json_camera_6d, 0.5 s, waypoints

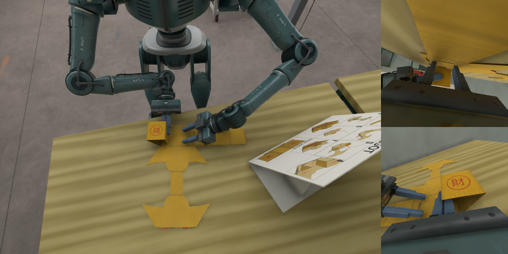R -91 18 706, 2 99 -16, -100 3 2, 2. L -19 32 719, -79 31 53, 2 88 -48, 40. Base. Camera 1469, -2 -46 -89
{"right": {"position": [-0.091, 0.018, 0.706], "rotation": [-0.022, -0.161, -0.987, -0.999, 0.028, 0.017], "gripper": 0.002}, "left": {"position": [-0.019, 0.032, 0.719], "rotation": [0.615, 0.366, 0.698, 0.023, 0.877, -0.480], "gripper": 0.040}, "base": [0.000, 0.000, 0.000]}

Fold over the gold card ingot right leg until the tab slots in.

{"right": {"position": [-0.091, 0.022, 0.716], "rotation": [-0.022, -0.158, -0.987, -0.999, 0.035, 0.017], "gripper": 0.004}, "left": {"position": [-0.018, 0.034, 0.722], "rotation": [0.622, 0.366, 0.693, 0.023, 0.875, -0.483], "gripper": 0.040}, "base": [0.000, 0.000, 0.000]}
